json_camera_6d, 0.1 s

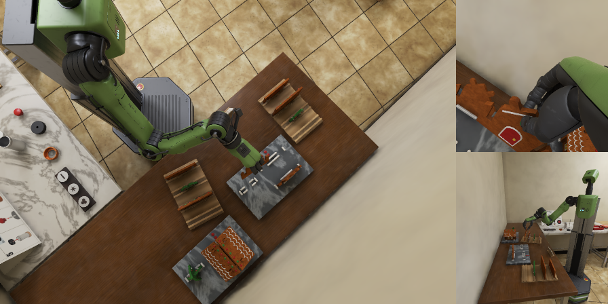R 91 31 1149, 19 31 93, 70 63 -35, 2, tips 18 42 122, 22 61 123, 5 58 121, -12 70 122. Base. Camera 1397, 0 -16 -99
{"arm": {"position": [0.091, 0.031, 1.149], "rotation": [0.691, -0.717, 0.097, 0.698, 0.626, -0.348], "gripper": 0.002, "thumb": [0.018, 0.042, 0.122], "index": [0.022, 0.061, 0.123], "middle": [0.005, 0.058, 0.121], "ring": [-0.012, 0.070, 0.122]}, "base": [0.000, 0.000, 0.000]}

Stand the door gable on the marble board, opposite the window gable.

{"arm": {"position": [0.130, 0.024, 1.169], "rotation": [0.666, -0.742, 0.080, 0.729, 0.624, -0.281], "gripper": 0.000, "thumb": [0.018, 0.056, 0.116], "index": [0.022, 0.054, 0.120], "middle": [0.004, 0.053, 0.119], "ring": [-0.012, 0.070, 0.122]}, "base": [0.000, 0.000, 0.000]}
